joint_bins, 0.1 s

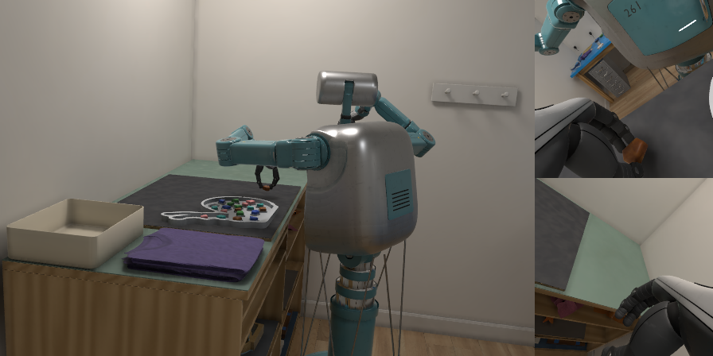R joints 142 102 -90 126 92 -93 23, 370 -441 1080, 0 0 -100, 100 0 0, 38, tips 15 20 124, 24 73 125, 7 73 125. L joints 94 10 -81 73 116 -85 -75, 463 -24 914, 0 0 -100, 72 69 0, 24, tips 15 -27 124, 24 -66 126, 7 -66 125. Torso joints 227. Base. Camera -932 1647 1406, 63 -75 -21, -76 -65 5

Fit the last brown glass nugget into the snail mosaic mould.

128 128 128 128 128 128 128 100 128 128 128 128 128 128 128 128 128 129 149 130 151 123 142 157 23 128 128 128 128 128 128 128 128 128 128 128 128 128
